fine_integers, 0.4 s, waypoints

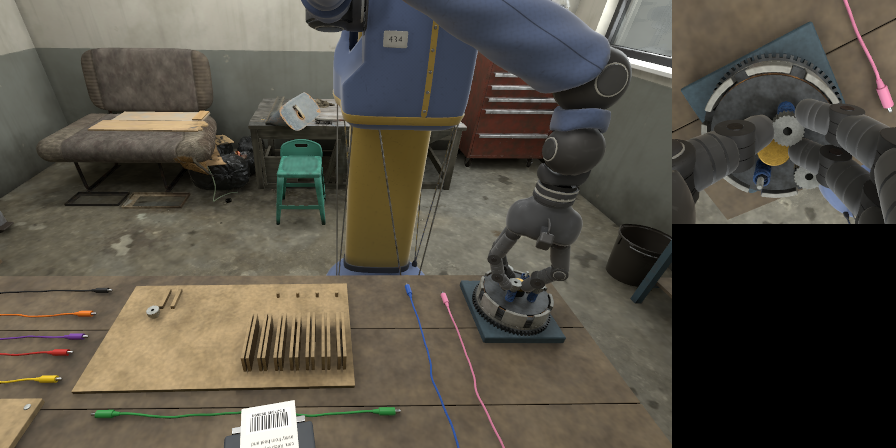R 732 154 118, 1 0 -100, -47 -88 0, 11, tips 0 -18 177, 15 17 178, -15 14 178. Base. Camera 1228 -191 579, -82 -1 -57, -2 100 1
73179,15438,11805,-30463,7622,-99,1124,0,-1807,17666,1517,1699,17802,-1517,1435,17779,0,0,0

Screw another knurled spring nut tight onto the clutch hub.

73430,15289,11795,-25143,18829,-152,0,0,-928,17367,1517,1041,17621,-1517,1004,17576,3,-1,0
